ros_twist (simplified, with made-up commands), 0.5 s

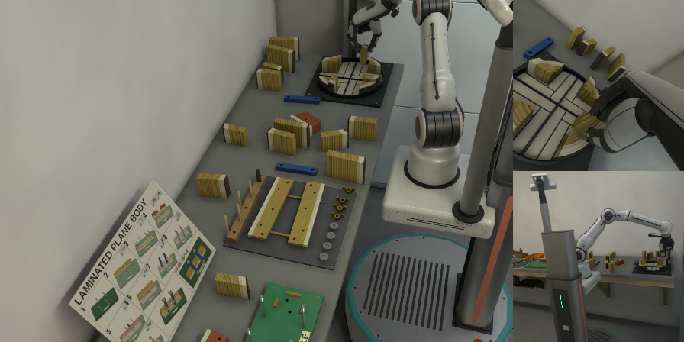R 391 -589 971, 0 0 -100, 100 0 0, 21, tips 22 44 176, 34 87 178, 9 87 178, -14 61 79, -31 60 72. Base. Camera 51 1382 2164, 30 -67 -68, -94 -32 -9

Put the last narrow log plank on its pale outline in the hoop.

twist: {linear: {x: -0.015, y: -0.010, z: -0.067}, angular: {x: 0.00, y: 0.00, z: 0.00}}
gripper: {position: 0.007}
thumb: {thumb_x: 0.000, thumb_y: 0.000, thumb_z: 0.000}
index: {index_x: 0.000, index_y: 0.000, index_z: 0.000}
middle: {middle_x: 0.000, middle_y: 0.000, middle_z: 0.000}
ring: {ring_x: 0.000, ring_y: 0.000, ring_z: 0.000}
little: {little_x: 0.000, little_y: 0.000, little_z: 0.000}
cmd_vel: {linear: {x: 0.000, y: 0.000}, angular: {z: 0.000}}
